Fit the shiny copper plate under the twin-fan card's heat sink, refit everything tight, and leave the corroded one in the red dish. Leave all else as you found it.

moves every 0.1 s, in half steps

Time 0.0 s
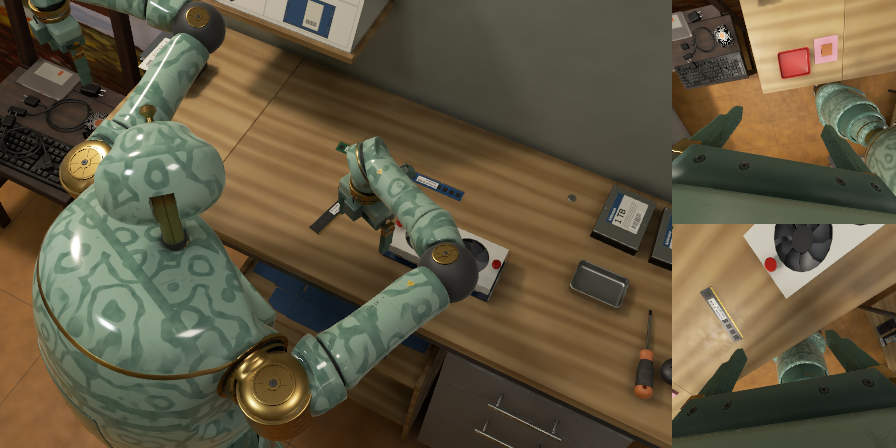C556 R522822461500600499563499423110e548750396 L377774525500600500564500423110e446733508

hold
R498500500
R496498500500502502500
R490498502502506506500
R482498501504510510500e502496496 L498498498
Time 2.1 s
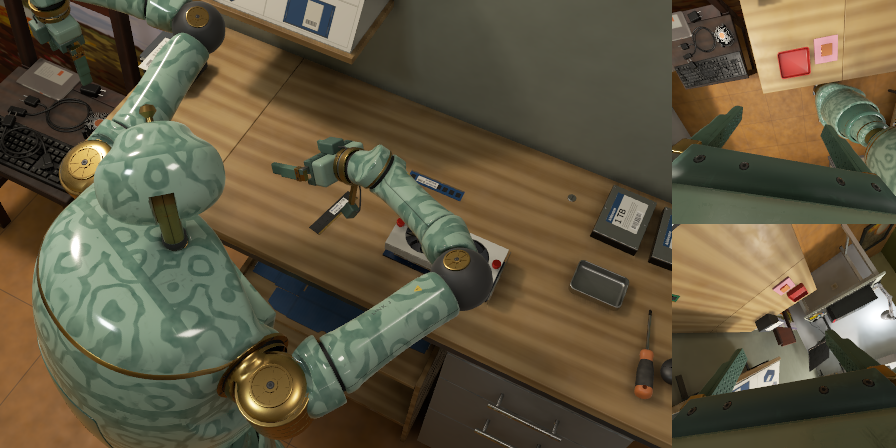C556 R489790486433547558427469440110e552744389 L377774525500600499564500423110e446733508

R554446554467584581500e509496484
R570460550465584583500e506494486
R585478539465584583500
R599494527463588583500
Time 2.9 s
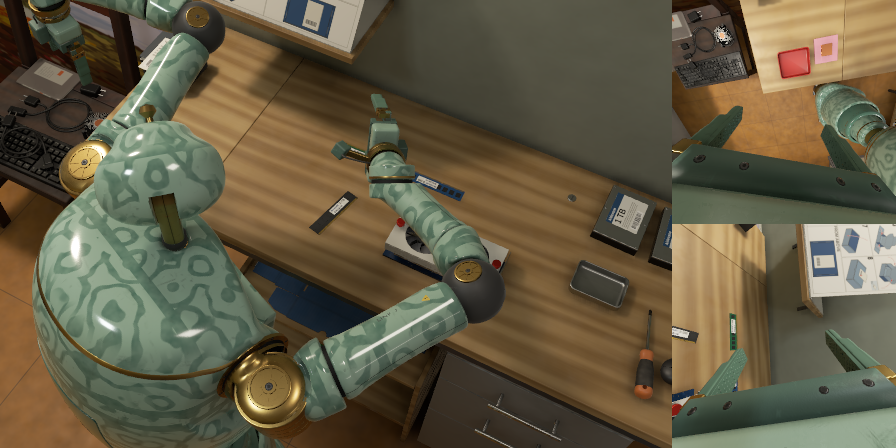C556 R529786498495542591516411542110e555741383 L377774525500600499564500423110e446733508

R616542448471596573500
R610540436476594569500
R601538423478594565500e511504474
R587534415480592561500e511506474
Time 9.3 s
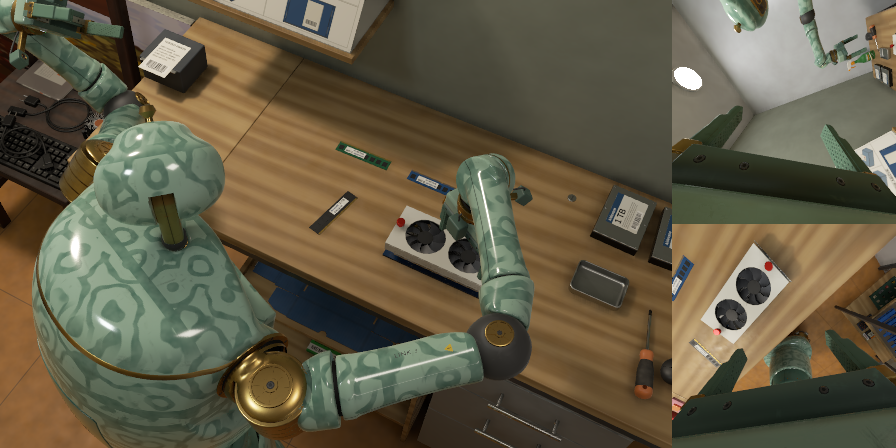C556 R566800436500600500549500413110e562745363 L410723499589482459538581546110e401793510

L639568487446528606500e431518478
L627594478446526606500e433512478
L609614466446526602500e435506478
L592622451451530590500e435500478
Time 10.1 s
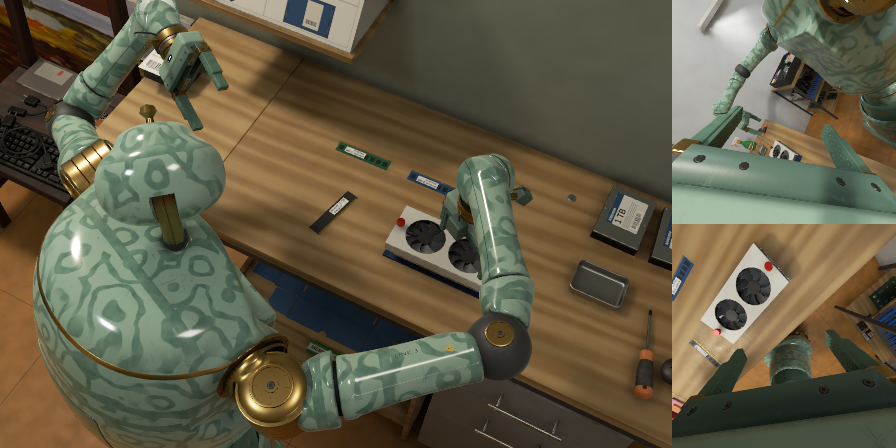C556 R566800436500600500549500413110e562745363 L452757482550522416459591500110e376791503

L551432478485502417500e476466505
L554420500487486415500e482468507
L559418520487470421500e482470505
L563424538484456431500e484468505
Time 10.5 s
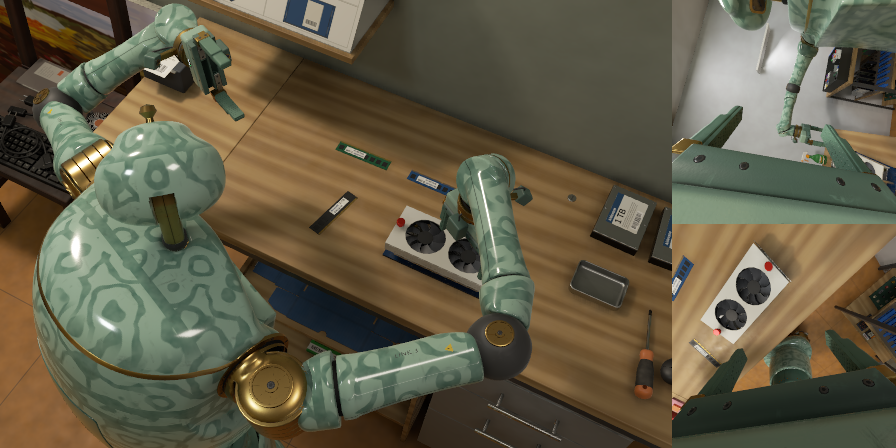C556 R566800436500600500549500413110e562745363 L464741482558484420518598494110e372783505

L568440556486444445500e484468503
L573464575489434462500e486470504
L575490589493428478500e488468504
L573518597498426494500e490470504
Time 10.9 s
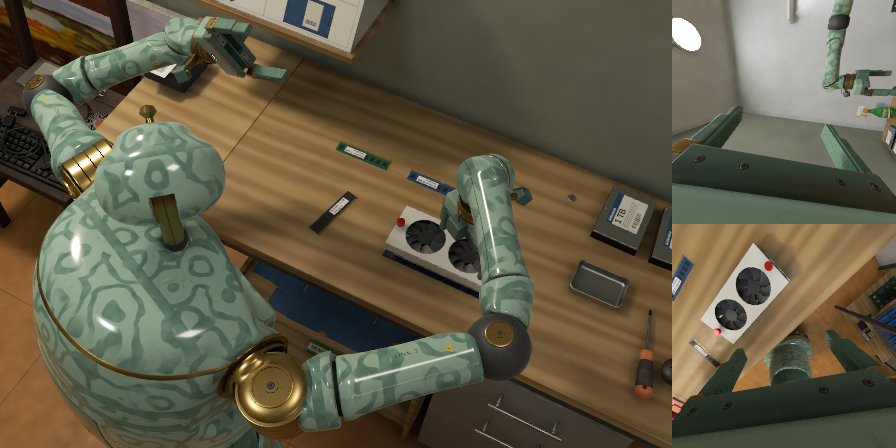C556 R566800436500600500549500413110e562745363 L479733497578460452548588505110e369776506

L569548600504426510500e494468504
L561576600507428524500e494478502
L549598596511436538500e496486502
L537616587510446548500e504492504
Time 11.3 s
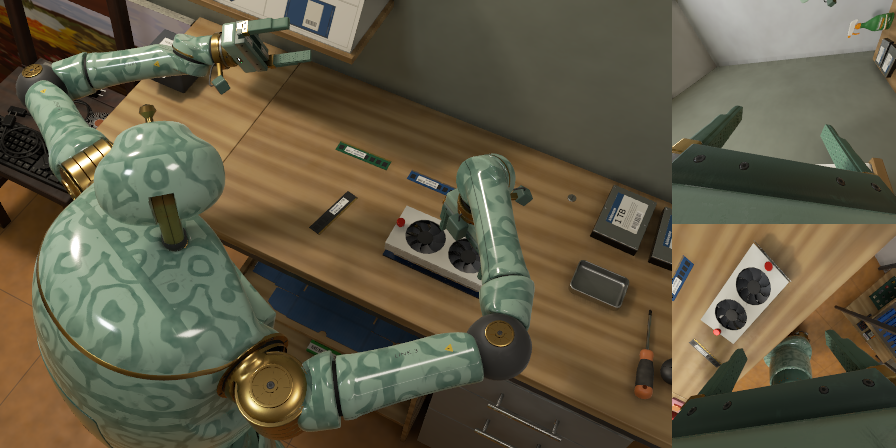C556 R566799436500600500549500413110e562745363 L491748518597475495525591532110e368771506

L528620571506456550500e514504506
L524620551502468552500e520522507
L529616519500484552500e536534511
L536596489498498544500e548536514
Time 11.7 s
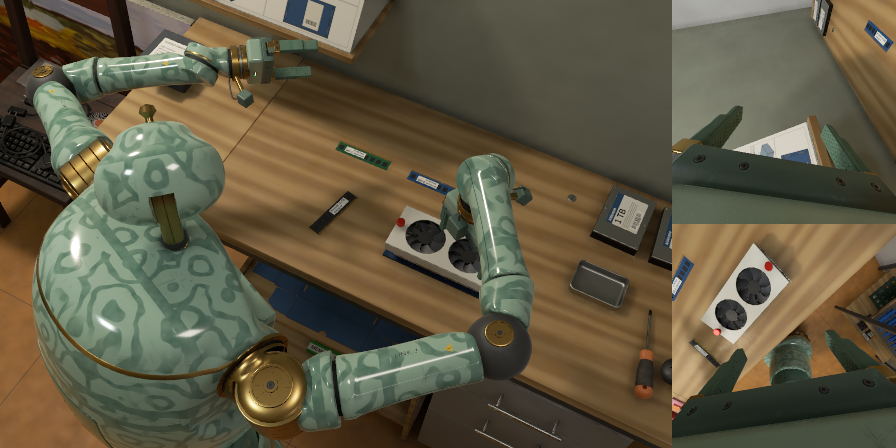C556 R566799436500600500549500413110e562745363 L497773530598511518483592536110e372775508

L543578467497508540500e555534516
L544562450499516536500
L544554434503524534500
L541546425507532534500
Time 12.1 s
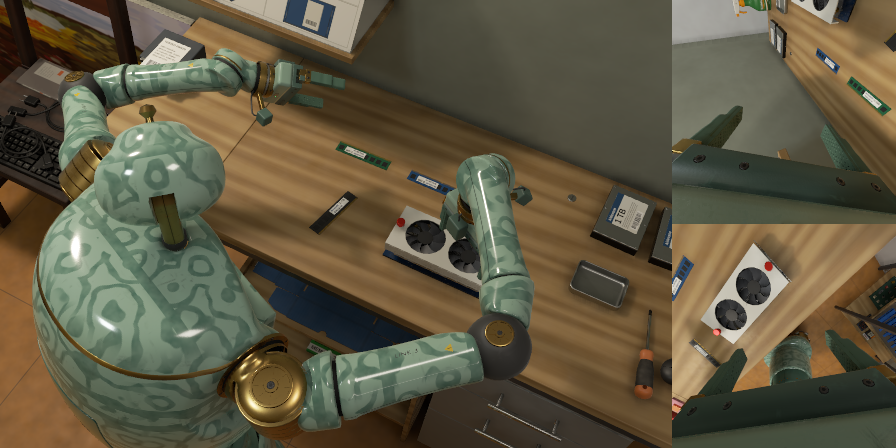C556 R566799436500600500549500413110e562745363 L507788520592538508462584539110e385781512

L535538419511536534500e567498518
L527532415515540533500e569488518
L517526415517542531500e567484516
L509522418519544531500e566480514
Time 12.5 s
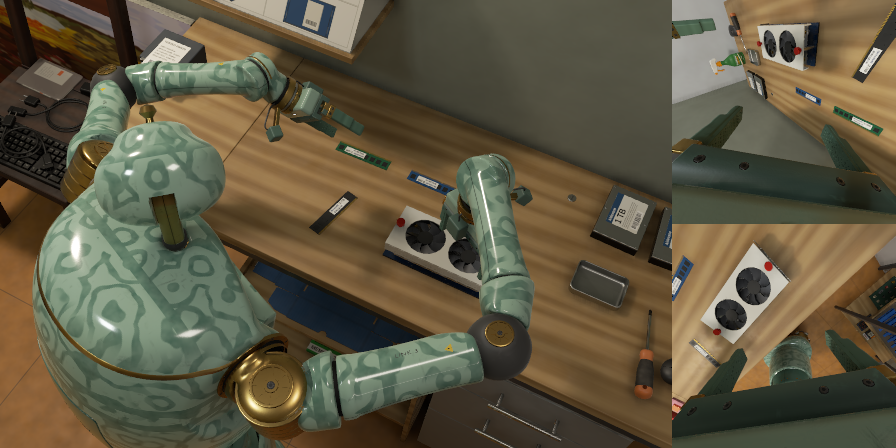C556 R566800436500600500549500413110e562745363 L514796503579560488457569558110e400780516

L503518424521546529500e566474510
L496514432523546527500e562470508
L490512440525546525500e556466508
L484510449525544523500e556464504
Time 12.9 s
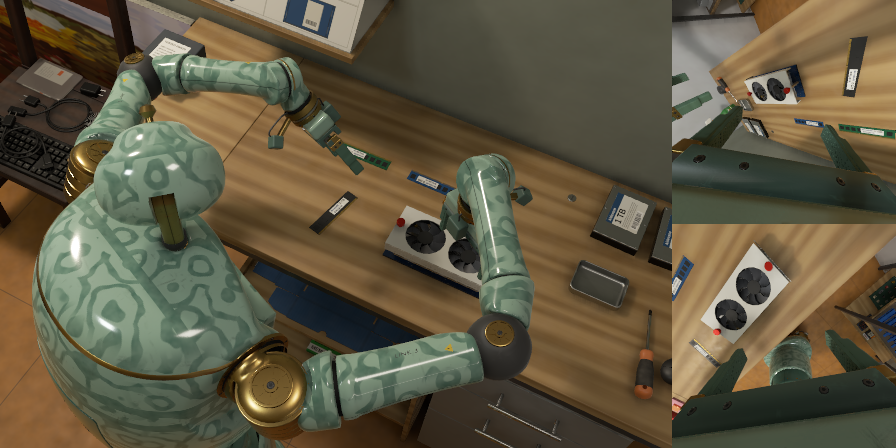C556 R566800436500600500549500413110e562745363 L514800488558578476469549582110e414773518

L481506459525542523500e550462502
L479502467523540523500e546456502
L477500473523540521500e542458499
L475500481523538519500e538460497
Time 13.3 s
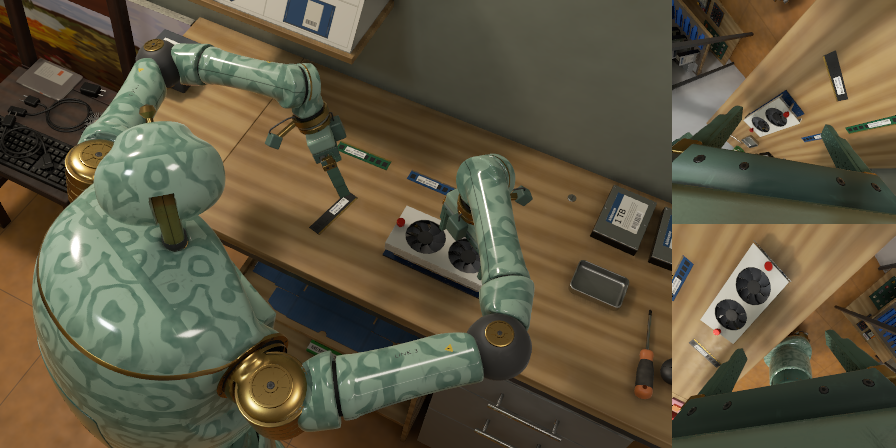C556 R566800436500600500549500413110e562745363 L510801480536590476490529595110e424765518

L476498487521534519500e534460495
L476496493521532519500e530462495
L478494497519530517500e528462493
L480494499517526515500e524466493
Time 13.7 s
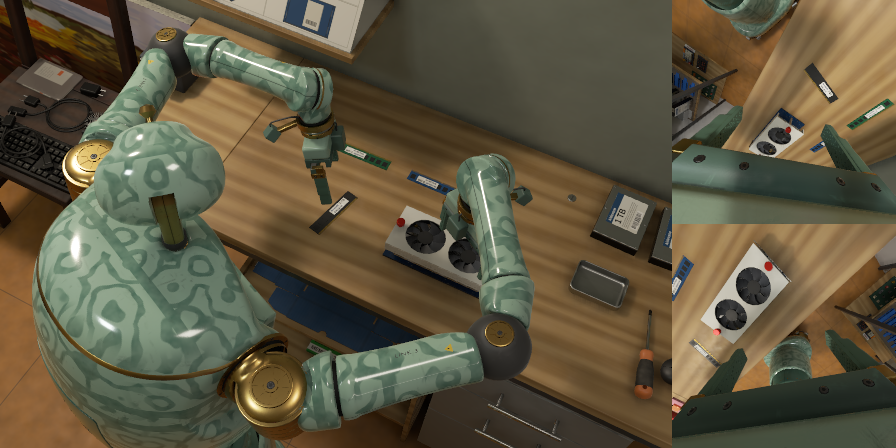C556 R566800436500600500549500413110e562745363 L505800478518597484512514598110e431756517

L482492501517522515500e522468493
L484492503516520513500e520470493
L486492504514518510500e514472494
L486492504512516510500
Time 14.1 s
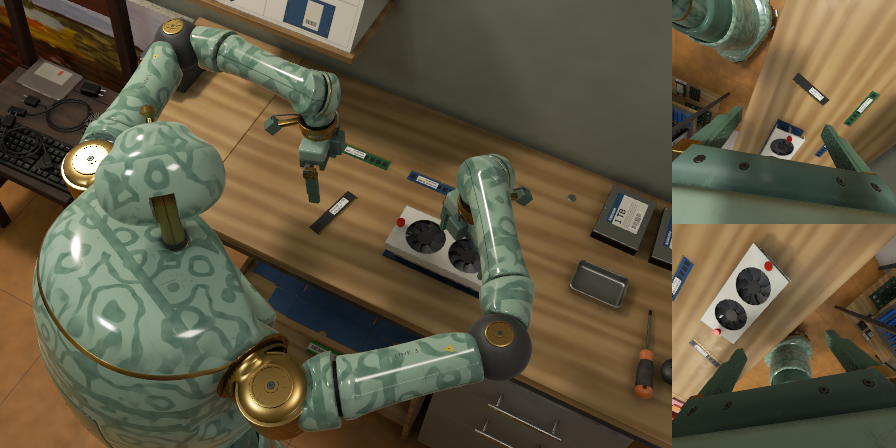C556 R566800436500600500549500413110e562745363 L501798479507600494526504596110e435750516

L488492506510514508500
L492494506506510506500
L494496504506506506500
L496496502504504504500
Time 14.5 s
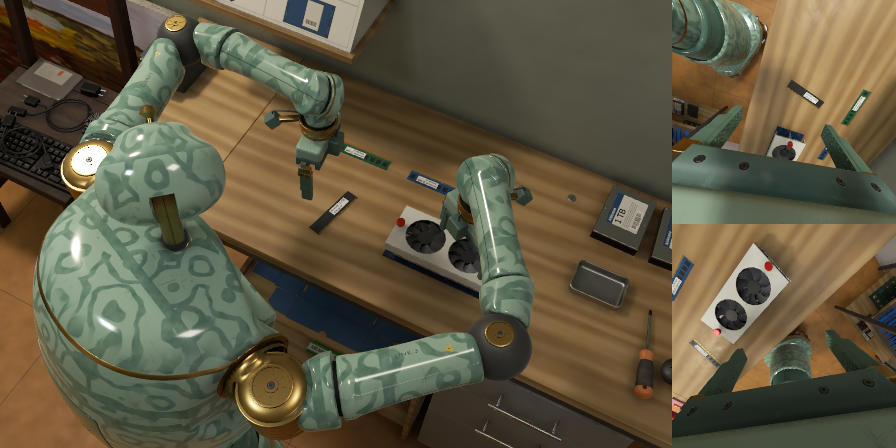C556 R566799436500600500549500413110e562745363 L499797480501600499534501594110e436747515

hold
L498498500500502500500
hold
hold
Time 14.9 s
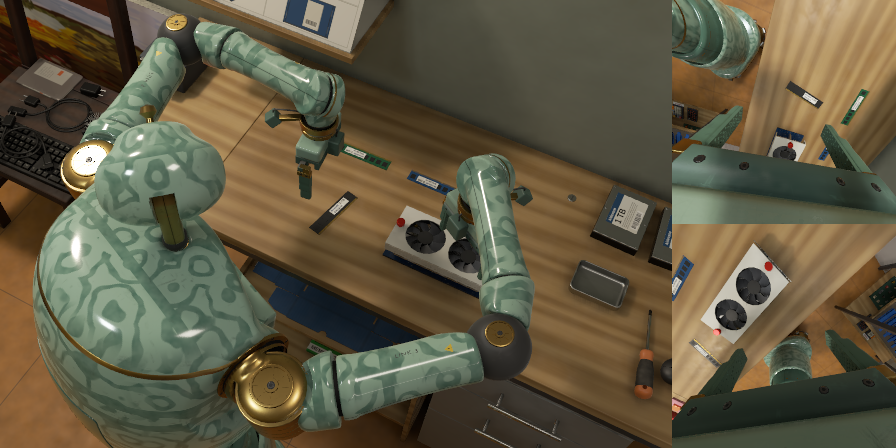C556 R566800436500600500549500413110e562745363 L499797480500600500535500594110e437747515

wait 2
L498500498
L498498498
L498498498
hold
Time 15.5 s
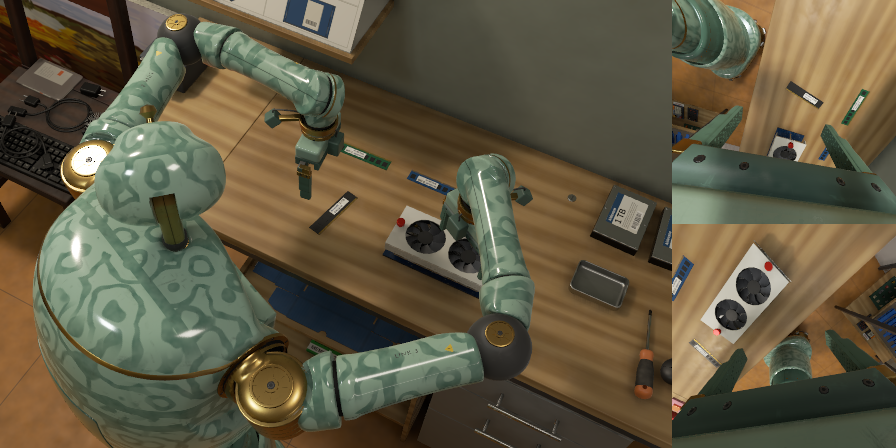C556 R566800436500600500549500413110e562745363 L499797480500600500535500594110e437746515

hold
hold
R498508500 L500506500
R500524500e504514502 L500522500e506526504
R500540500e510526502 L500540500500500502500e510550508
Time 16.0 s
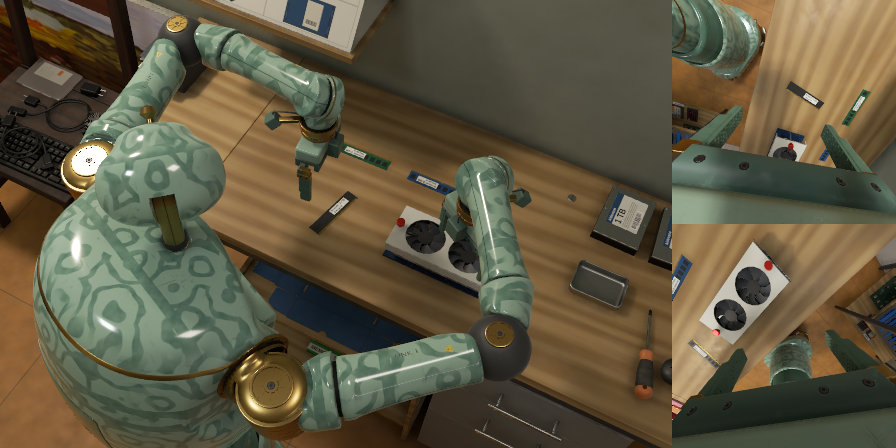C556 R566802436500600500549500413110e563746363 L499799479500600500535500594110e437749515

R502552500e512536502 L502552502e510562512
R502548502e512536502 L502548502e508556512
R498540500500500500500e512534502 L498540498e508548512
R496536498e512534500 L498538498e508546512
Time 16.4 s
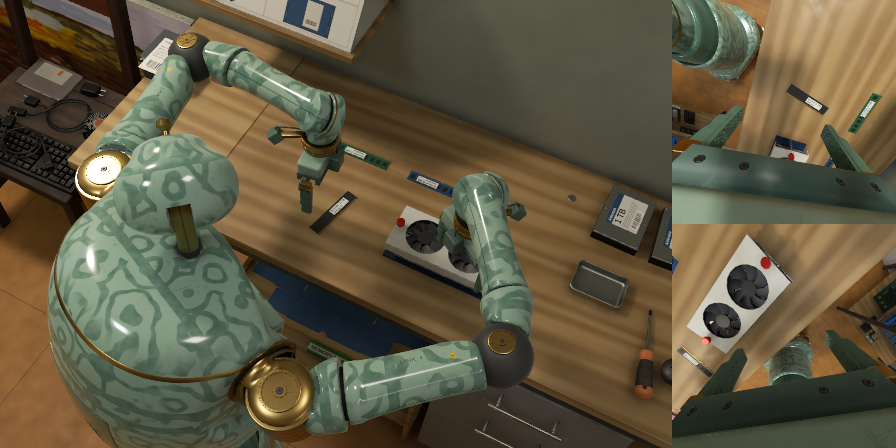C556 R566813436500600500549500413110e565754364 L499810480499600500535501594110e439761518

R498534498e512530498 L498534500e508542512
R498520498e510522498 L498520498500500498500e506532512
R498502498e504504498
hold
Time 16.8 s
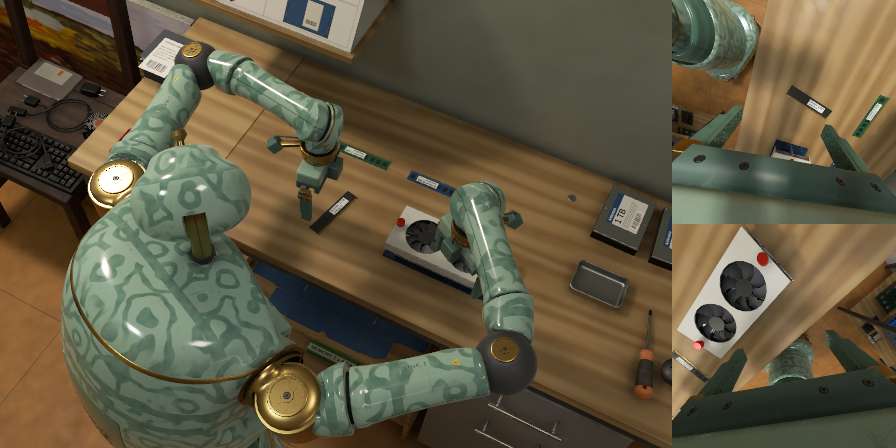C556 R566818436500600500549500413110e568758363 L499815480500600500535500594110e440768520

hold
L498502500
hold
hold
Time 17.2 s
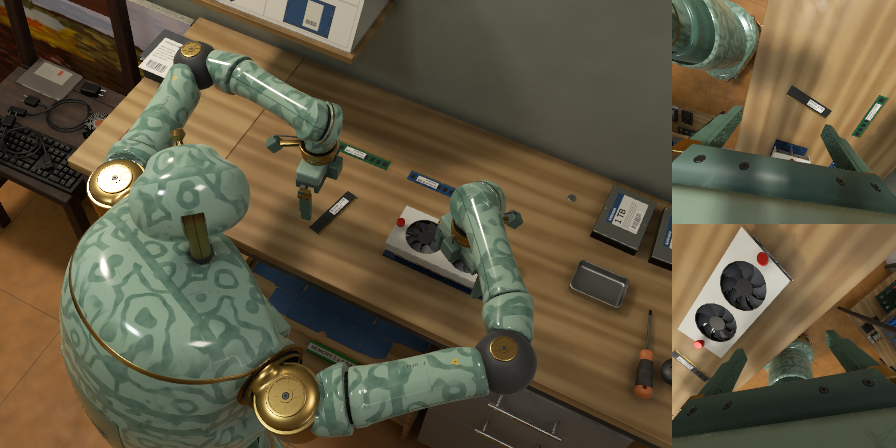C556 R566817436500600500549500413110e567758363 L499815480500600500535500594110e440768520

B503497501
B506493503
B510490504
B513487505
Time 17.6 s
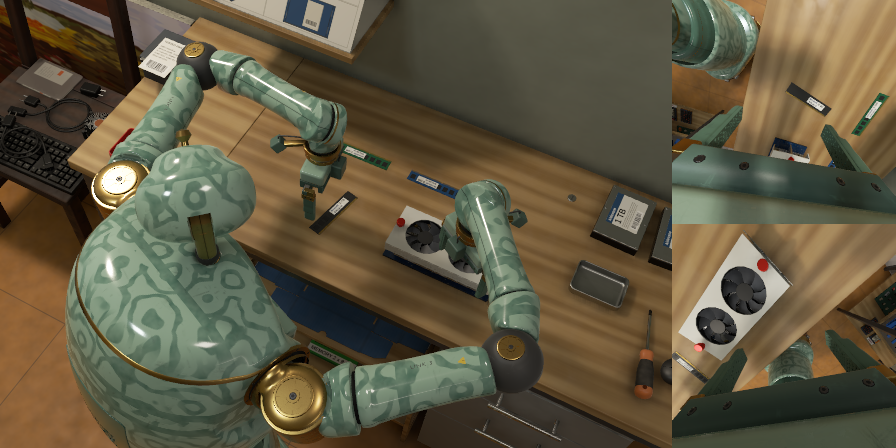C556 R569817436500600500550500413110e571758364 L502815480500600500535500594110e442768520

B516483506
B518481508
B519480508
B520479508
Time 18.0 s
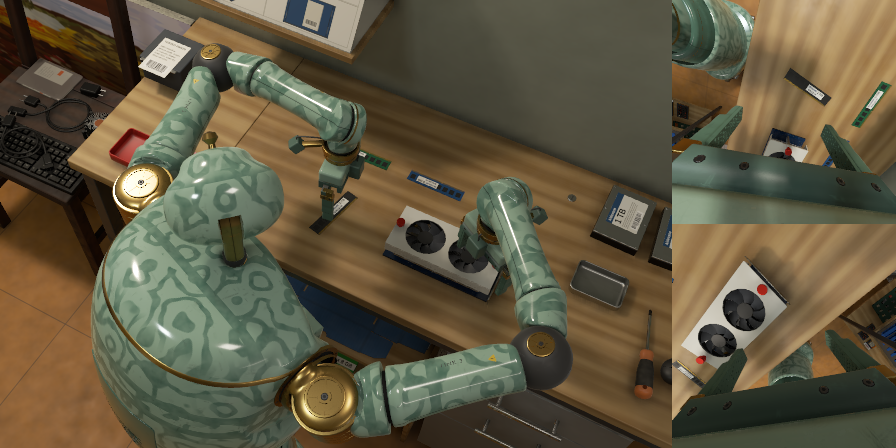C556 R579818438500600500551500414110e582758366 L511815480500600500533500595110e450768519

B521478508
B521479508
B519480508
B517482507
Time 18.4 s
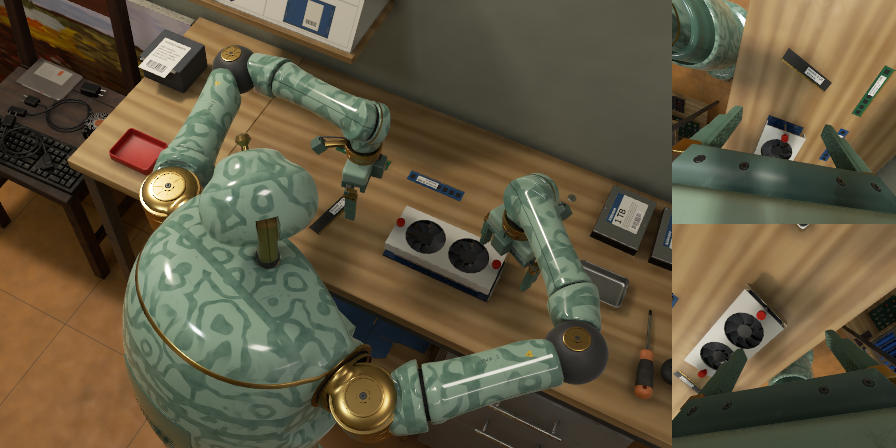C556 R590818440500600500554500416110e595758368 L521815480500600500530500595110e460768518

B515485506
B512488505
B508491504
B505495502
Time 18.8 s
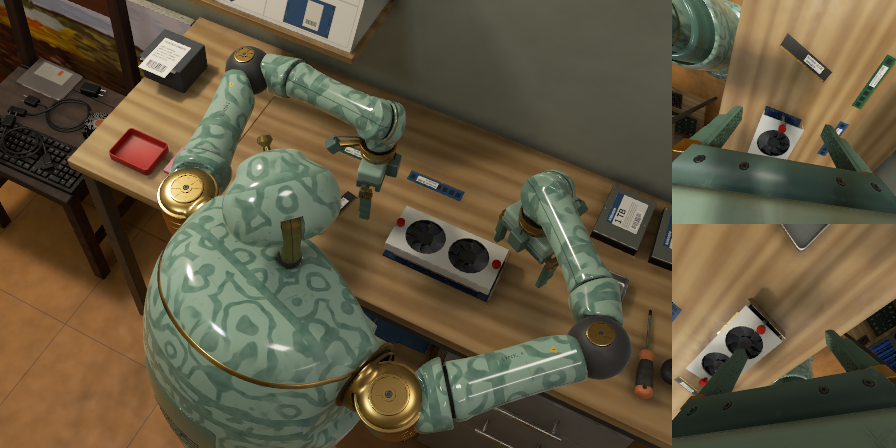C556 R597818442500600500555500416110e603758370 L527815481500600500529500596110e465768517

hold
hold
hold
hold
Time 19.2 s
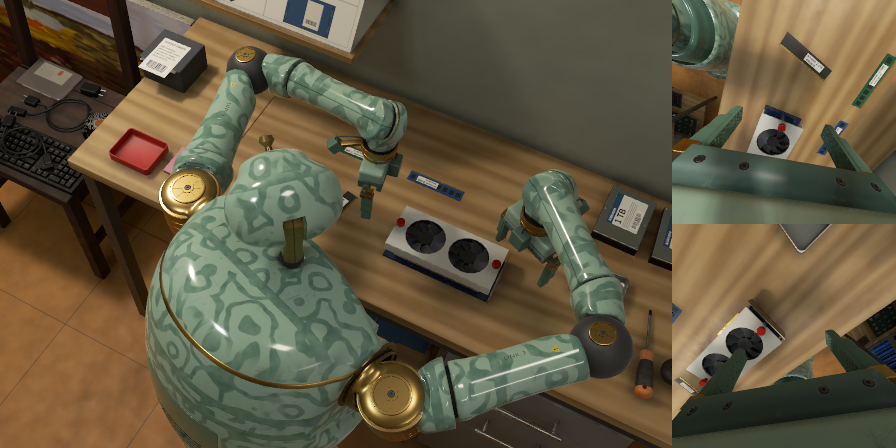C556 R597817442500600500555500416110e604758370 L528815481500600500529500596110e466768517

hold
R492512512500520500460 L516516497500512500460
R483528523500542500460 L536534491500526500460
R479542533500558500460 L552548488500536500460
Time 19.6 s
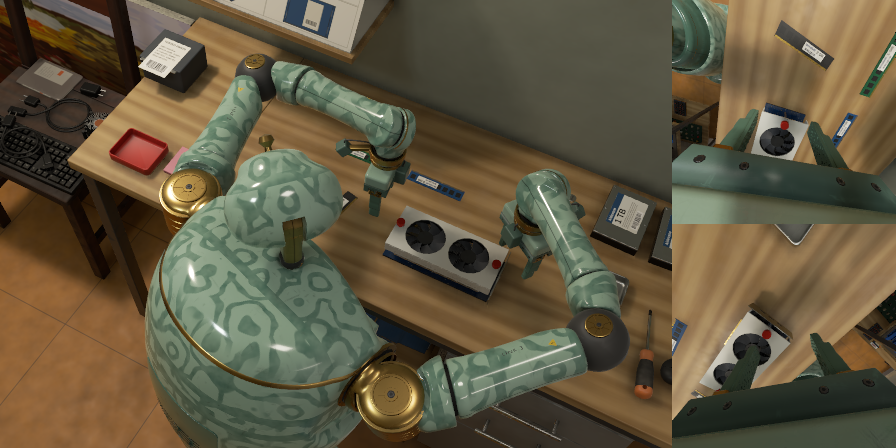C556 R595822445500600499536500407061e603758373 L533820480500600500541501591069e470771516

R477546537500564500460 L561554486500540498460
R477538533502558500465 L552548488500538498469
R483526523502542500500 L536534491500528498500
R490514512502524500500 L520518495500514498500
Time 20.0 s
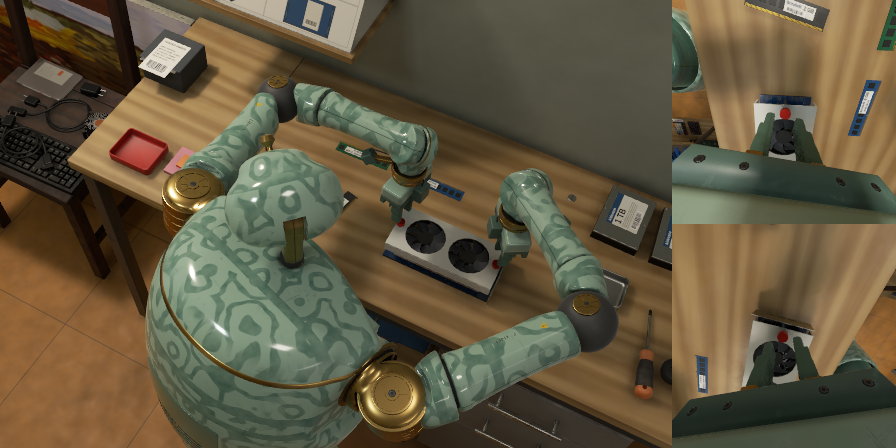C556 R591829452500600500499500400027e601759381 L543829478500600499561501579027e479782512

hold
hold
R500498500
R500502500 L500502498
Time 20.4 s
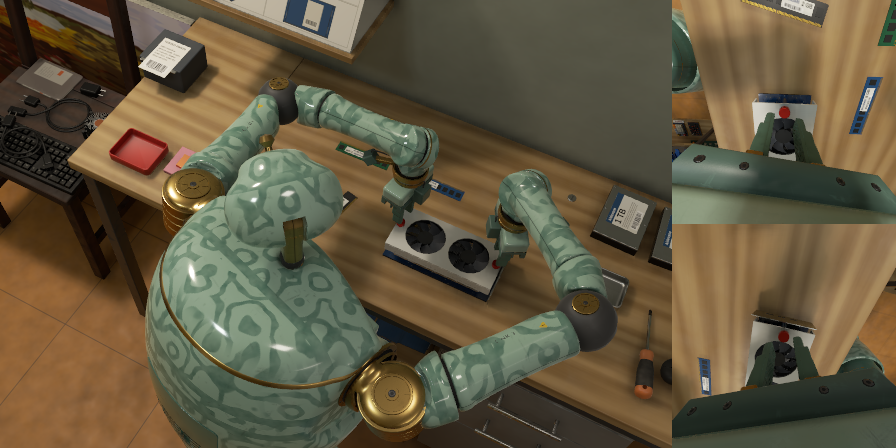C556 R591830452500600500498500400027e601759381 L543830478500600500562500579027e480783511

R500520500 L500518500
R498540500 L498536502502502500500
R498544500 L498540502
R500536500 L498532500
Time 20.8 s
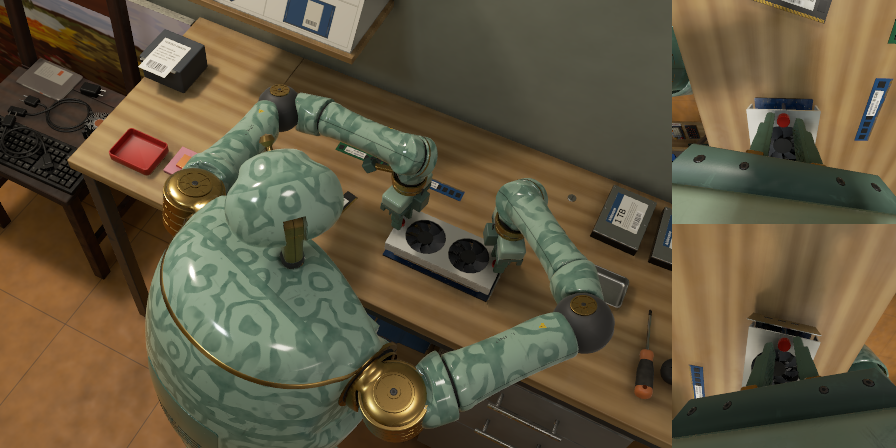C556 R591838452500600500498500400027e601764382 L543837479500600500562500578027e479787511

R500520498 L498518498
hold
hold
R498498500
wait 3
R498498500
hold
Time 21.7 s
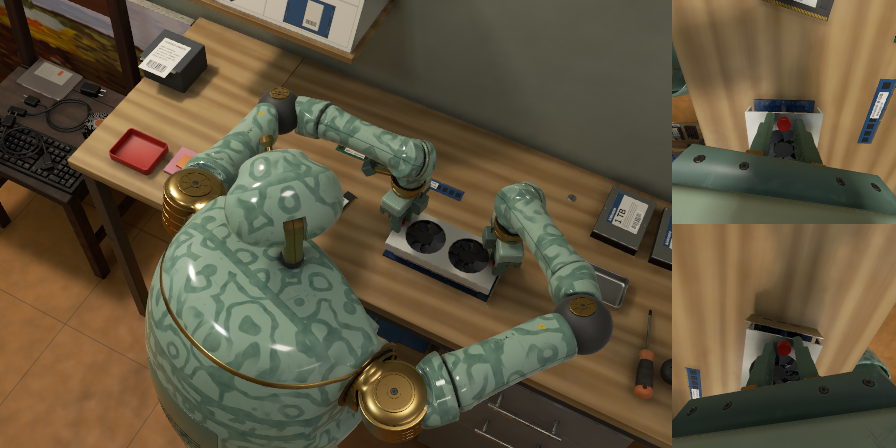C556 R591839452500600500498500400027e601765382 L543838479500600501562500578027e479789511

hold
hold
R498498498500500498482 L500498500500500500481
hold
hold
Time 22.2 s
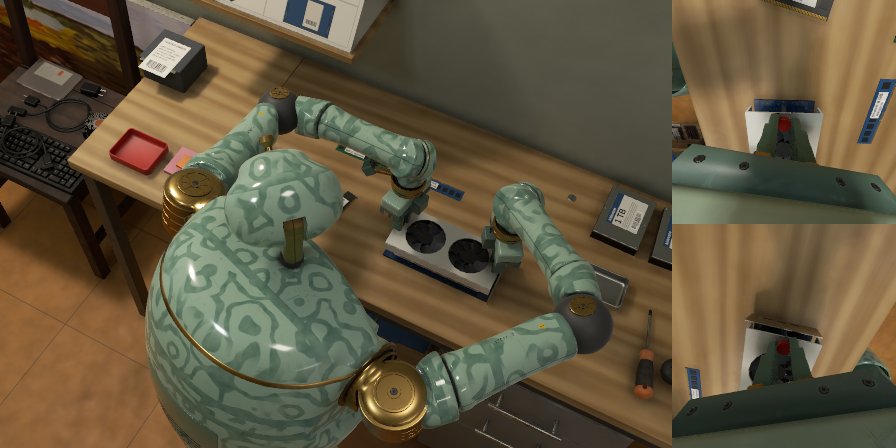C556 R590839452501600500498500400017e601765382 L543838479500600500562500578016e479789511

hold
R500500500498488500500 L500498498500488500500
R500500500500470500500 L500500498500470500500
R500500500500452500500 L500500498500452500500
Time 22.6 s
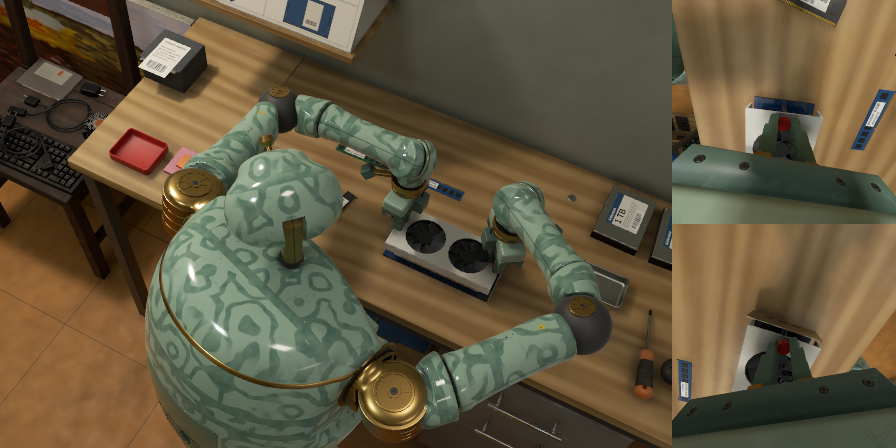C556 R590839452500600500513500401016e601766382 L543838479500600500550500587016e479788511

R500498500500438500500 L500500498500438500500
R500498500500420500500 L498500498500420500500
R500498500500398500500 L498500498500400500500
R500498500500386500500 L498500498500388500500
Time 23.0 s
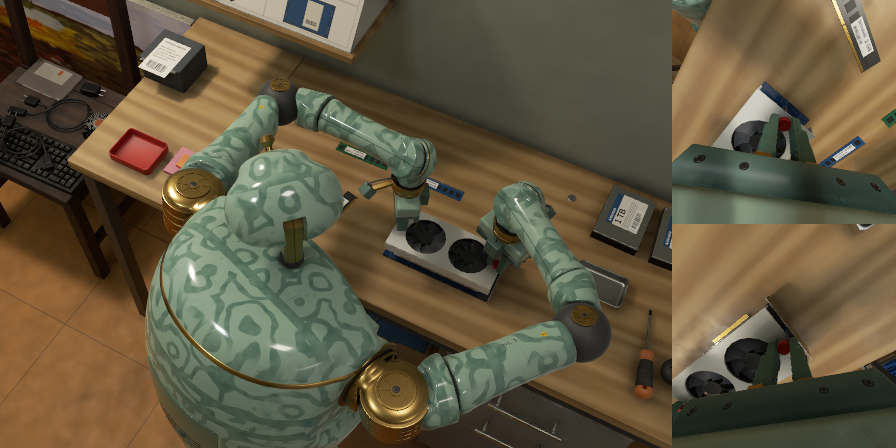C556 R590839452500600500571500430016e602770381 L543838479500600500486500599016e479783512

R500498500500382500500 L498500498500380500500
R500498502500382500500 L498500498500380502500
R500498502500380500500 L498500498500380502500
R500498502500380498500 L498500498500382502500
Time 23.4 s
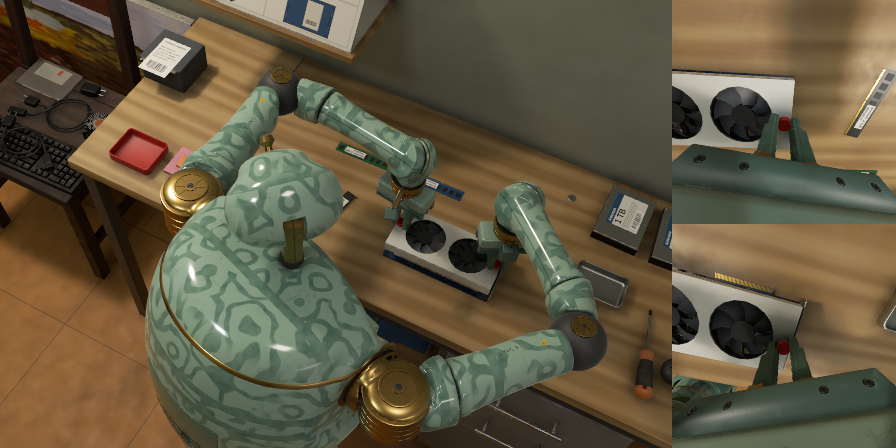C556 R591839452500600500599500511016e602776381 L543838479500600500414500551016e480776512

R500498502500380498500 L498500498502380502500
R500498502500380500500 L498500498502380502500
R498498502500380500500 L498500498500382502500
R498498500500380500500 L498500498500382502500
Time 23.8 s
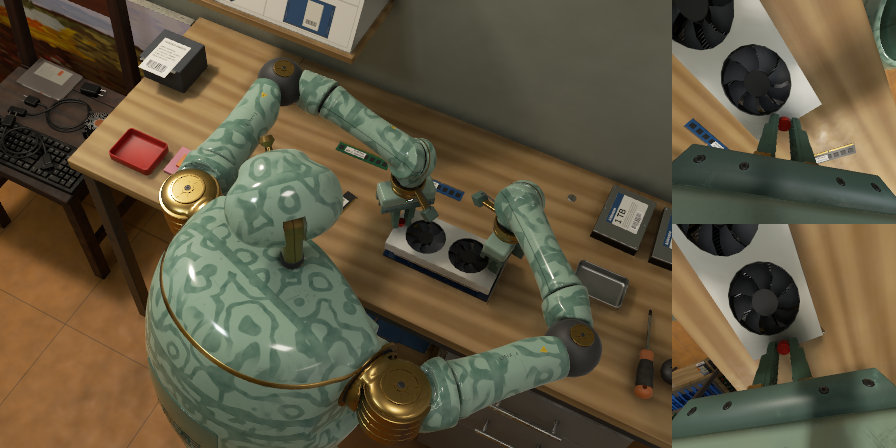C556 R591839452500600499553500585016e602782380 L543838479501600500407501464016e481769512

R498498500500380500500 L498500498500382502500
R498498500500382500500 L498500498500382502500
R498498500500380500500 L498502500500380502500
R498498500500380500500 L498502500500380502500
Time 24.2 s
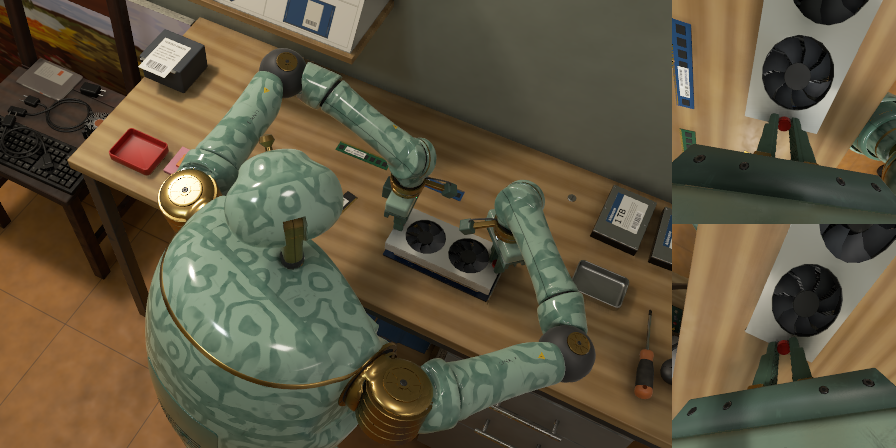C556 R591839452500600500467500594016e601788380 L543838479501600500469500405016e482762510

R498498500500382500500 L498502500500382502500
R498498500500380500500 L498502500502380502500
R498498498500380500500 L498502500502380502500
R500498498500382500500 L498502500502382502500
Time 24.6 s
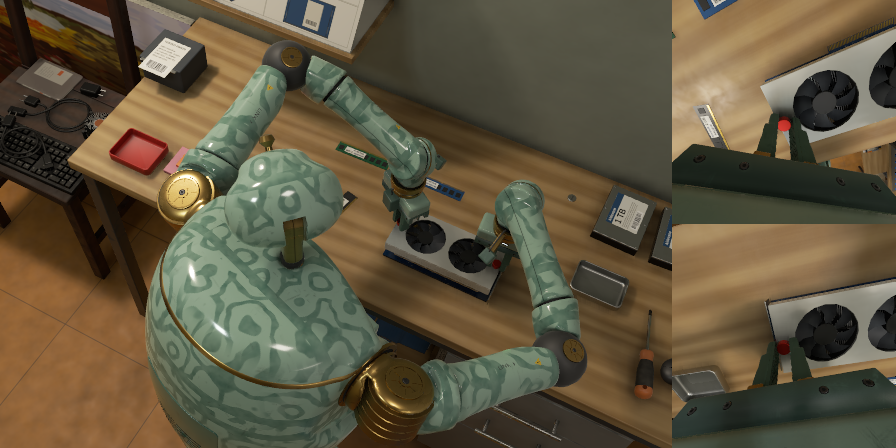C556 R590839452500600500405500532016e599793381 L543838478500600500556500417016e484754507

R500498498500382500500 L498502502502382500500
R500498498500408498500 L498502502502408500500
R500498498500456498500 L496502502502456502500
hold
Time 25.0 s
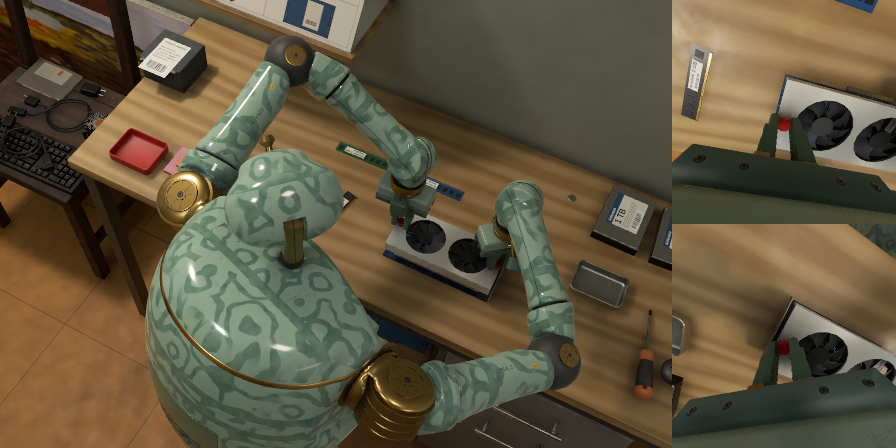C556 R590839452500600500402500480016e598797381 L544838478500600500590499457016e485749505

hold
L498498500500500500500
hold
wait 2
L498498500500500500500
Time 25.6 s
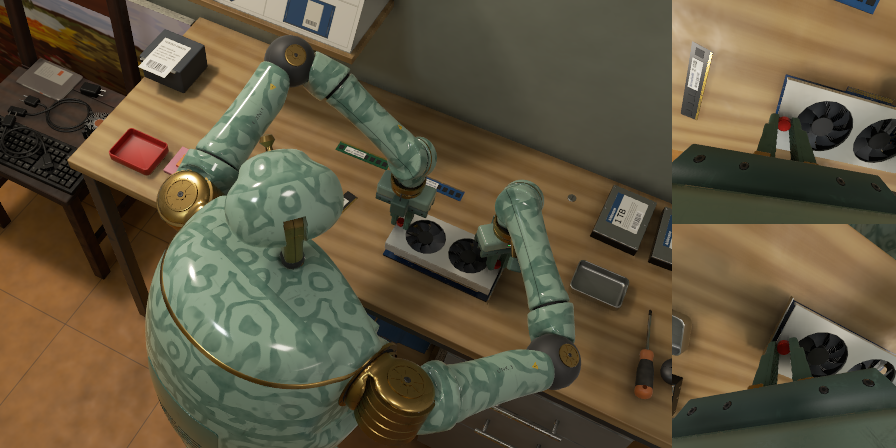C556 R590839452500600500402500480016e598797381 L544838478500600500591499458016e485749505

hold
hold
hold
R500498498500508500513 L498498500500510500513
R500498498500550500500 L498500500502554500500
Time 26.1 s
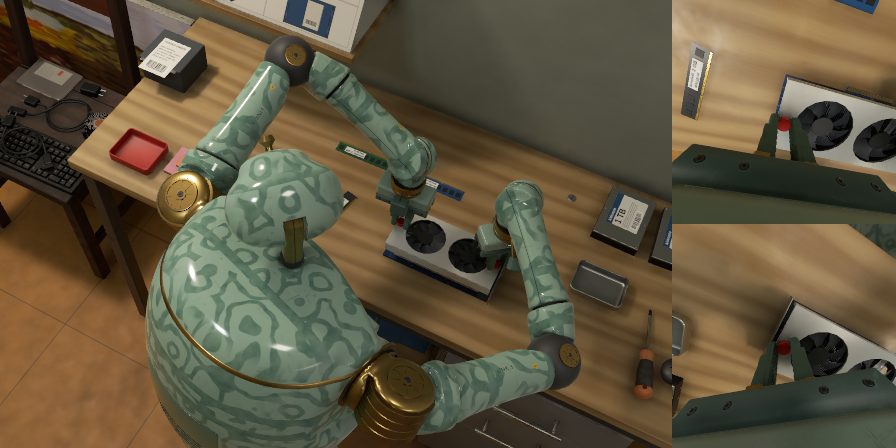C556 R590839452500600500402500482030e598797381 L544838478500600500590499456018e485749505

R500498500500596500500 L498502502500598500500
R500500500500616500500 L498502502500616500500
R500500500500618500500 L500500500500618500500
R498498498500616500500 L500498498500618500500
